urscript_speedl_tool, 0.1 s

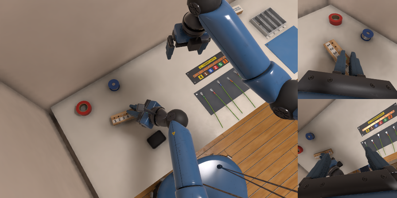R 116 604 390, -5 100 3, 98 4 20, 94. L -68 824 257, -71 61 35, 44 0 90, 15. Camera 876, 0 94 35, 100 0 0

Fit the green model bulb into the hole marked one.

speedl(in_tool([0.000, 0.000, 0.000, 0.00, 0.00, 0.00]), a=5) # right
rq_move(0) # right
speedl(in_tool([0.001, -0.010, 0.026, 0.00, 0.00, 0.00]), a=5) # left
rq_move(215) # left
